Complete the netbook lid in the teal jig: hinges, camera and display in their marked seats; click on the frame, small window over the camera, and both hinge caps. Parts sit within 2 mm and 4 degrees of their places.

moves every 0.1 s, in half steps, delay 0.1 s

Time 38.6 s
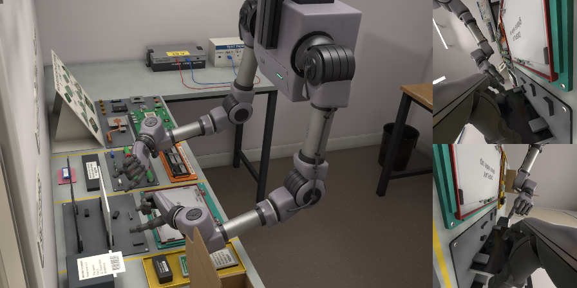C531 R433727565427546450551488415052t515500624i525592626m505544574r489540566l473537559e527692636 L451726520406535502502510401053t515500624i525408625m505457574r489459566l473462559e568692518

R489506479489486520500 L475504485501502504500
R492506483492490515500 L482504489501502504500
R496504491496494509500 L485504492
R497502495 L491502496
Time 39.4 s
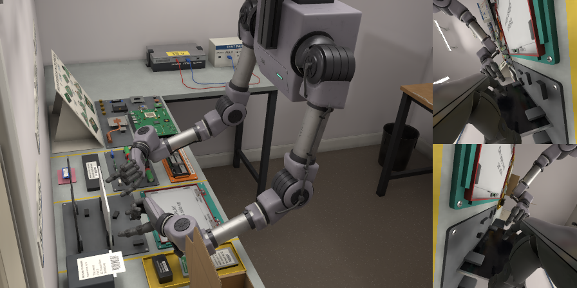C531 R430728560427532440560489421052t515500624i525592626m505544574r489540566l473537559e521691631 L445727517405532504499511401053t515500624i525408625m505457574r489459566l473462559e559691515

L500500500500500500500
R498500500 L498500500
R492500498 L492500498
R485498494 L484500496
R476498490 L475500494
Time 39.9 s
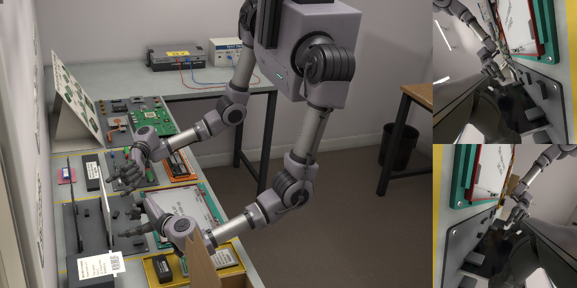C531 R430728560427532440560489421052t515500624i525592626m505544574r489540566l473537559e520691631 L444727517405532504499512401053t515500624i525408625m505457574r489459566l473462559e559691515

R472500489 L468500494
R477500486 L471500499
R487500486 L482500506
R499500487 L492502508
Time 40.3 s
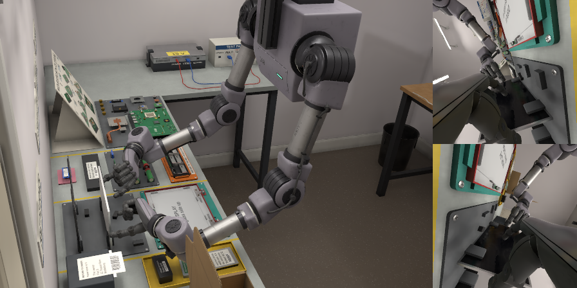C531 R425727558427532440560489421052t515500624i525592626m505544574r489540566l473537559e515690628 L438727516405531505499512401053t515500624i525408625m505457574r489459566l473462559e553690514

R503500488 L496500509
R502500490 L496500507
R501500494 L499500506
L499500504
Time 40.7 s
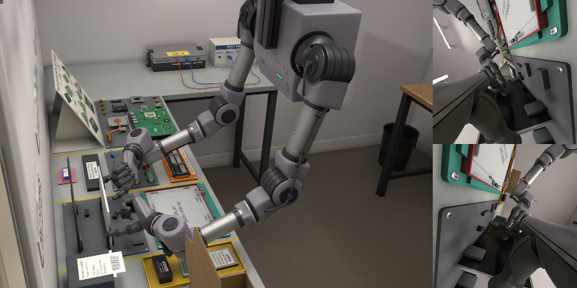C531 R425727555427532440560489421054t515499624i525592626m505544574r489540566l473537559e515690627 L437727518405532504499512401054t515502624i525408625m505457574r489459566l473462559e552689515

Lt500497500
R500500498t500504500 Lt501496500
Rt500504501 Lt501495501
R500498498t500505501 L500498502t501495501
R500492498 L500492502t500494501
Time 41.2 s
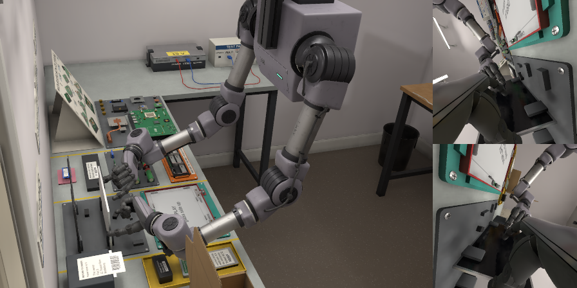C531 R425727555427532440560489421055t515497624i525592626m505544574r489540566l473537559e515690626 L437727518405532504499512401055t515502624i525408625m505457574r489459566l473462559e552689515

R500482498t500506501 L500484502
R500468498t500507501 L500468502t500493501
R500456500t500508501 L500456502t500492501
R500448500500500500500 L500448502500500498500
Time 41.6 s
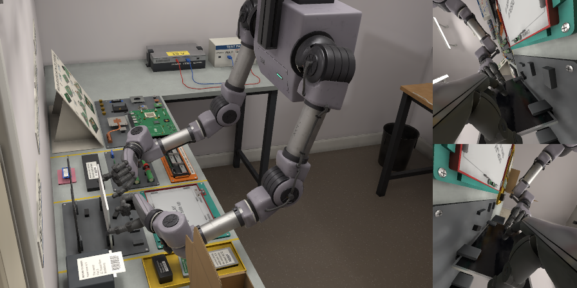C531 R425724555427532440560489421056t515497624i525592626m505544574r489540566l473537559e516690627 L437724518405532504500512401055t516503624i525408625m505457574r489459566l473462559e553690515

R502450499501502496500t500509501 L503450503501498496500t499491501
R510458501505502489500 L509456504502498490500
R519468505509502482500t500510501 L518468509507496481500t499491501
R529482507511504474500 L528482513509496471500
